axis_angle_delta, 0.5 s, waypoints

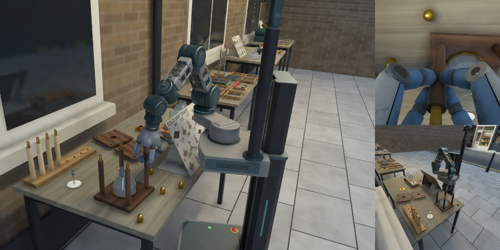R 392 188 172, 14 -10 -99, 90 44 8, 17, tips 0 -17 157, 18 0 157, 0 19 157, -18 0 156. Base. Camera 148 1345 835, 6 -92 -39, -99 -9 6

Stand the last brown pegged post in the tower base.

position: 0.0 0.0 -1.3; gripper: 0.2; thumb: 0.0 0.9 -0.4; index: -1.3 0.1 -0.7; middle: 0.0 -1.6 -0.8; ring: 1.3 0.1 -0.7
base: 0.0 0.0 0.0
